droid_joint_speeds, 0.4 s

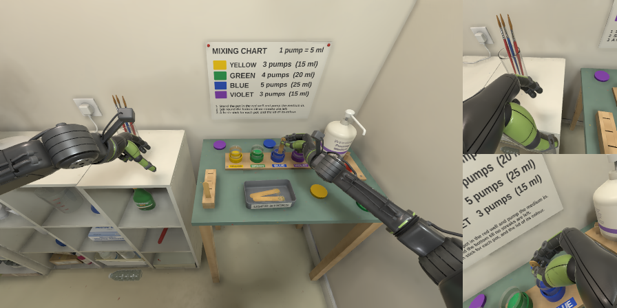R joints 41 43 -49 88 9 -27 122, 667 -205 119, 58 70 -42, 79 -61 7, 0, tips 14 41 124, 23 53 125, 6 53 125, -10 43 55, -22 42 50. L joints 79 69 -78 124 50 -68 101, 499 246 195, 24 -40 -89, -86 -51 0, 80, tips 15 1 124, 24 -94 125, 6 -94 125, -10 -40 66, -21 -39 60. Torso joints 453. Base. Head 0 43. Camera 105 1 577, 73 0 -68, 0 -100 0

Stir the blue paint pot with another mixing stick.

[0.10, -0.10, -0.05, -0.15, 0.03, 0.03, -0.04, 1.00, 0.003, 0.000, 0.000, 0.000, 0.000, 0.000, 0.000, 0.000, 0.000, 0.000, 0.000, 0.000, 0.000, 0.000, 0.000, 0.01, 0.00, 0.00, 0.01, 0.01, -0.01, 0.00, 0.17, 0.000, 0.000, 0.000, 0.000, 0.000, 0.000, 0.000, 0.000, 0.000, 0.000, 0.000, 0.000, 0.000, 0.000, 0.000, -0.002, 0.000, 0.000, 0.000, 0.00, 0.00]
